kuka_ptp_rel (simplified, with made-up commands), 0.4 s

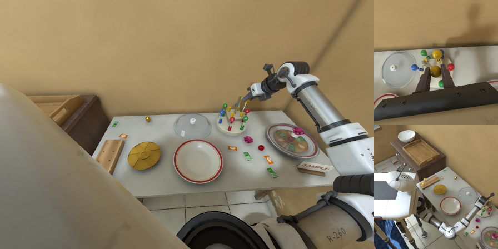R joints 45 93 -71 89 -83 73 -3, 863 92 990, 37 47 -81, 76 -65 -3, 25. Torso joints 536. Base. Head 34 44. Camera 238 46 1332, 60 40 -69, 56 -83 0

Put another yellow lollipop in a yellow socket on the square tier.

PTP_REL {A1 0.08, A2 0.00, A3 -0.26, A4 0.18, A5 -0.17, A6 0.03, A7 0.03}
GRIP(20.1)
